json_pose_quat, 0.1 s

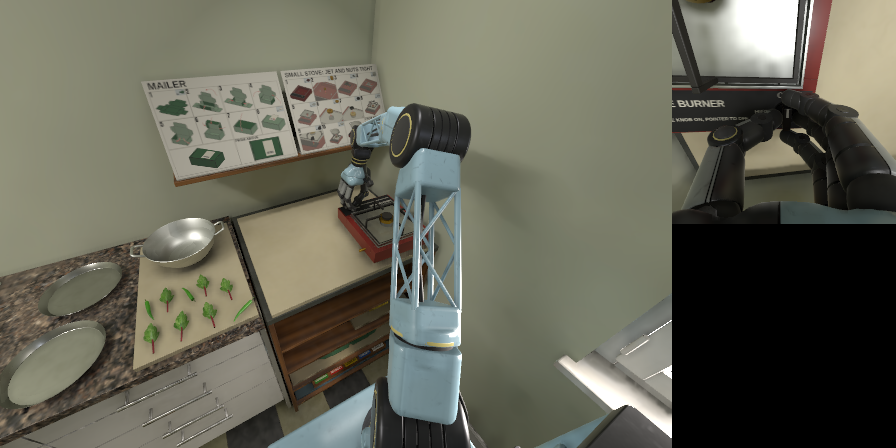R 785 -294 120, 1 12 -99, 3 99 12, 12, tips 0 -14 175, 30 5 176, 0 22 179, -30 5 176. Camera 17 165 725, 70 -35 -63, -45 -89 0
{"arm": {"position": [0.785, -0.294, 0.120], "rotation": [0.002, 0.013, 0.998, 0.061], "gripper": 0.012, "thumb": [0.000, -0.014, 0.175], "index": [0.030, 0.005, 0.176], "middle": [0.000, 0.022, 0.179], "ring": [-0.030, 0.005, 0.176]}}

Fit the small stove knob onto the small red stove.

{"arm": {"position": [0.785, -0.294, 0.117], "gripper": 0.000, "thumb": [0.000, -0.006, 0.171], "middle": [0.000, 0.011, 0.176]}}
